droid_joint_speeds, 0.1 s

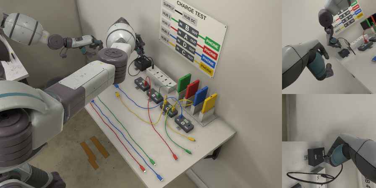R joints 86 -20 -95 35 41 -58 19, 836 312 911, 26 -47 -84, 74 65 -14, 0, tips 27 45 153, 24 71 155, 9 54 83. L joints 42 85 -68 110 -65 -20 142, 613 455 928, 55 -15 -82, -79 22 -57, 9, tips 24 -37 133, 27 -80 136, 9 -54 93. Torso joints 543. Base. Camera 73 -696 1882, 41 55 -73, 80 -60 0

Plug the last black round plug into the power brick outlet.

[-0.07, -0.14, -0.02, -0.30, 0.00, 0.08, -0.16, 1.00, 0.000, 0.000, 0.000, 0.000, 0.000, 0.000, 0.000, 0.000, 0.000, 0.00, 0.00, 0.00, 0.00, 0.00, 0.00, 0.00, 0.92, 0.000, 0.000, 0.000, 0.000, 0.000, 0.000, 0.000, 0.000, 0.000, 0.000, 0.000, 0.000, 0.00]
